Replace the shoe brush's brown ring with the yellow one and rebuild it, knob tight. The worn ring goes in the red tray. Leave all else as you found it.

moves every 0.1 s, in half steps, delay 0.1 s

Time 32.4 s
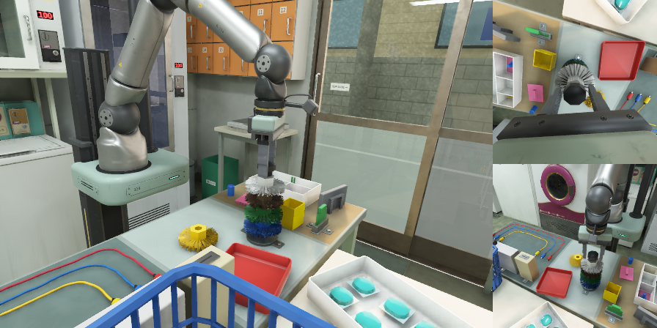C518 R514557409500600500463500407052e448456455

hold
hold
hold
R500500500500498500460
R500500500500498500460
R500500500500500500460
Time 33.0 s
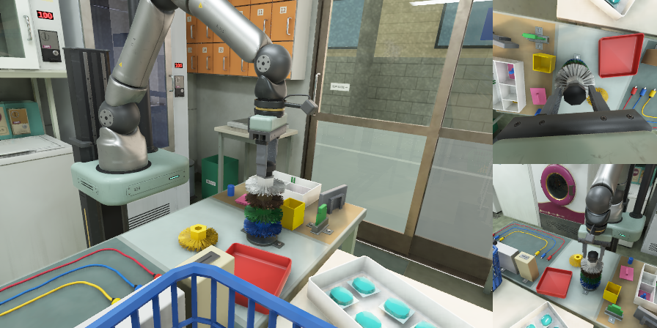C518 R514557409501600500459500409042e449456455

R500500500500500500490
R500500500500484500490
R500498500500452500490
R500498500500424500500
R500498500500404500500
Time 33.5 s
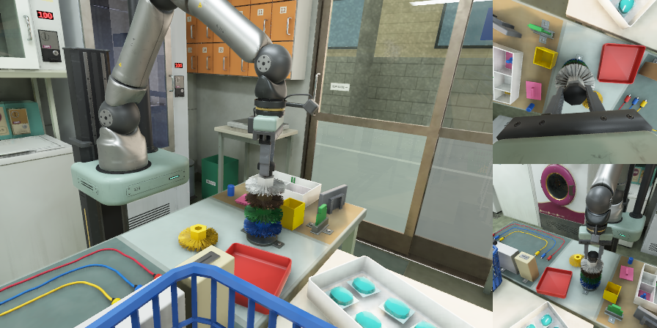C518 R514557409500600500482500402041e448456455

R500498500500394500500
R500496500500392500500
R500496500500392500500e486498478
R500496500500390500500
R500496500500390500500
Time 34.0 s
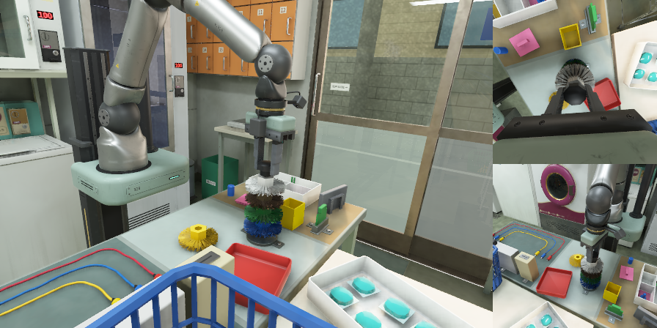C518 R514557409500600500573500432041e445456450

R500496500500390500500
R500494500500390500500
R500494500500390500500
R500494500500400500500
R500494500500414500500
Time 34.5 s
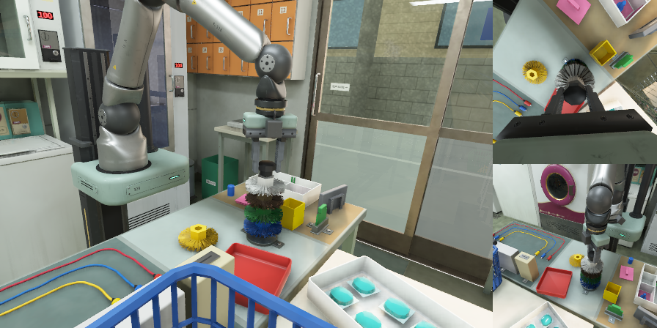C518 R514557409500600500596500528041e443456445

R500494500500438500500
R500494500500472500500
hold
hold
R500494500500478500500
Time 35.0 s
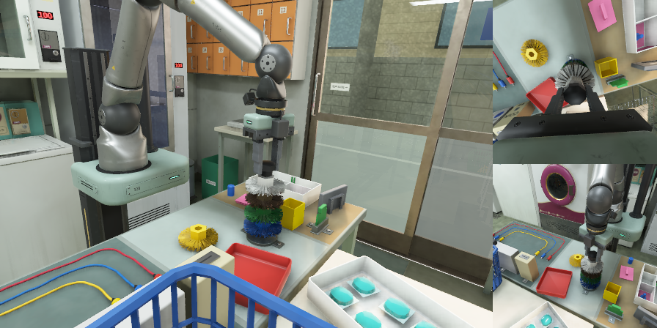C518 R514557409500600500580500560041e441456443

R500494500500450500500
R500494500500424500500
R500494500502404499500
R500494500502396499500e484504474
R500494500500394500500
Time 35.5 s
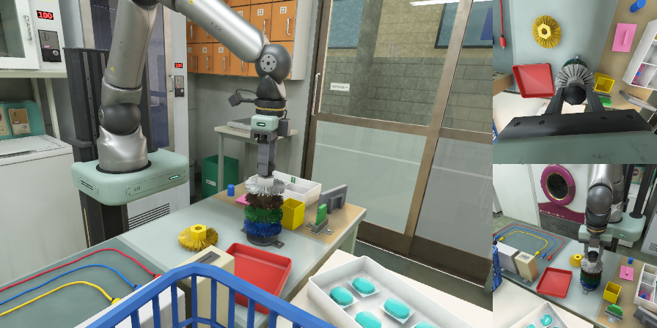C518 R514557409500600500528500596041e440456440

R500494500502394499500
R500494500502394499500
R500494500500394500500
R500494500500396500500
R500494500502394499500
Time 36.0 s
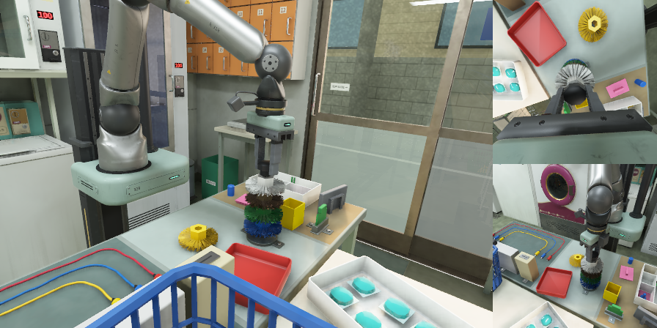C518 R514557409500600500434500575041e437458434

R500494500500394500500
R500494500500394500500e484514467
R500494500500394500500
R500494500500394500500
R500494500500394500500
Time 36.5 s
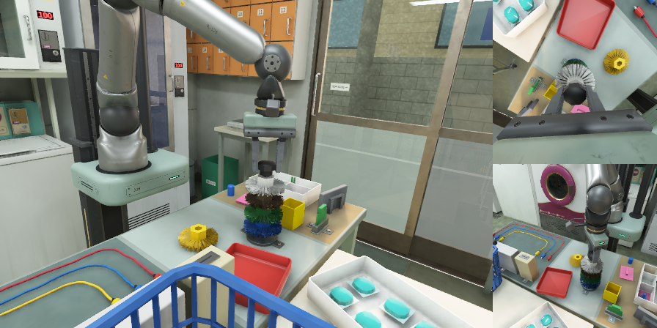C518 R514557409500600500401500484041e433461426

R500494500500394500500
R500494500500398500500
R500494500500416500500
R500494500500438500500
R500494500500468500500
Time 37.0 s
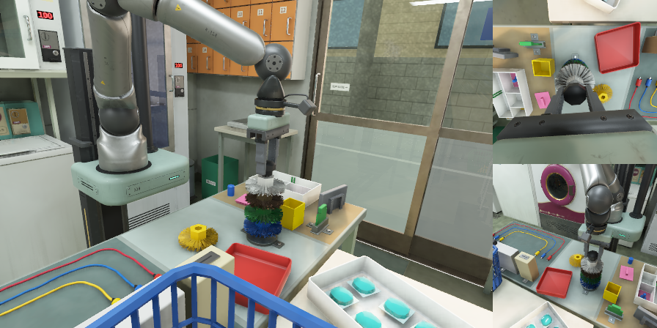C518 R514557409500600500450500413041e430466418

R500494500500490500500
hold
hold
R500494500500500500511
hold
hold
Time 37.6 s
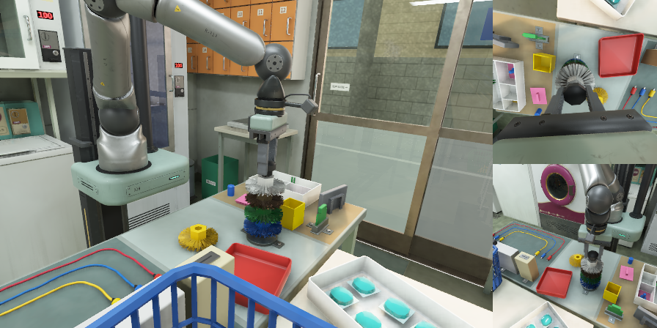C518 R514557409500600500459500409046e429467416

hold
R500502500500514500500
R498500501500540500500
R498500501501568502500
R500500500501590502500
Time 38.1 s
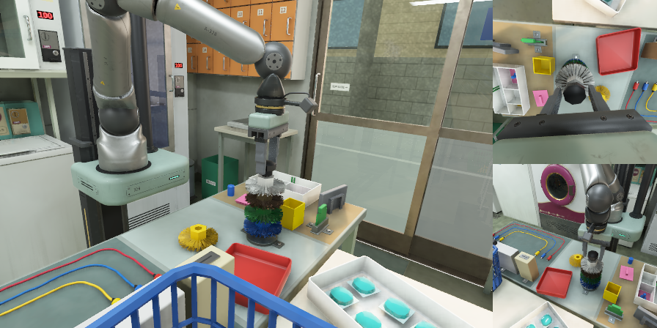C518 R514556409500600500446500416052e429465418

R502500499500604500500
R500500500498608501500
R498500501498608501500
R500500500500610500500e510486527
R500500500500610500500
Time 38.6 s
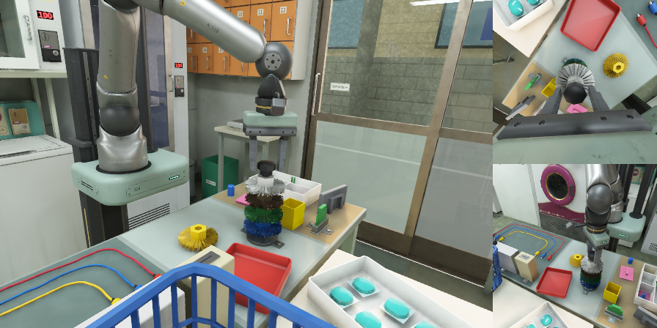C518 R514556409500600500400500495052e433461427

R502502499500608500500
R500500500500608500500
R497500500500610500500
R500500500498608501500
R501500502498608501500
